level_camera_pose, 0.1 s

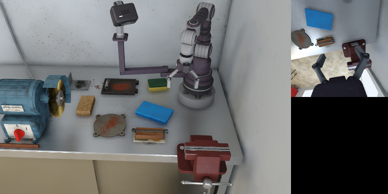R 131 567 782, -2 100 1, 100 2 -2, 82. Camera 796, 0 62 79, 100 0 0
R533642445498600501600502498082

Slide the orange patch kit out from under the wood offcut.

R522655447491600501600509505042
